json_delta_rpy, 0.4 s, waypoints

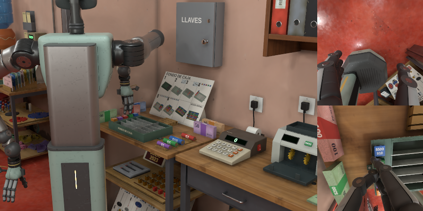R 566 -170 888, -3 -4 -100, -77 -64 5, 0, tips 0 23 136, 23 9 155, 0 32 157, -23 9 155. L 133 371 573, 0 0 -100, 97 -25 0, 126, tips 0 76 145, 23 -74 147, 0 -74 147, -23 -74 147. Base. Camera -1659 -319 1518, 96 -2 -26, -2 -100 0

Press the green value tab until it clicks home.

{"right": {"position": {"x": 1.0, "y": -0.9, "z": 0.3}, "rotation": {"roll": 1.5, "pitch": -1.5, "yaw": 0.2}, "thumb": {"thumb_x": 0.0, "thumb_y": 8.0, "thumb_z": -5.9}, "index": {"index_x": 0.0, "index_y": 0.4, "index_z": 0.1}, "middle": {"middle_x": 0.0, "middle_y": -32.5, "middle_z": -6.5}, "ring": {"ring_x": 0.0, "ring_y": 0.1, "ring_z": 0.6}}, "left": {"position": {"x": 1.5, "y": -0.3, "z": 0.0}, "rotation": {"roll": 0.0, "pitch": 0.1, "yaw": 0.0}}, "base": {"forward": -0.1, "left": 0.0, "turn_left": 0.0}}
